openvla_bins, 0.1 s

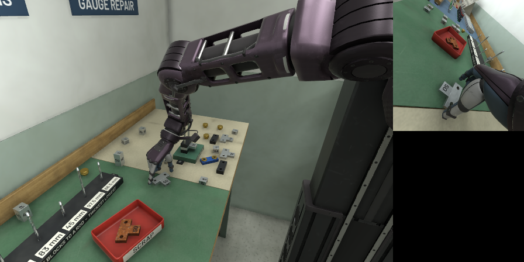R -115 143 726, -2 89 46, -69 32 -65, 51, tips 12 -4 105, 12 83 106, 5 37 62, -8 34 53, -18 33 48. Base. Camera 1344, 2 -88 -47

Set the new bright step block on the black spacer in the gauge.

128 126 127 127 135 134 163 128 128 128 128 128 128 128 128 128 128 128 129 128 128 128 128 128 128
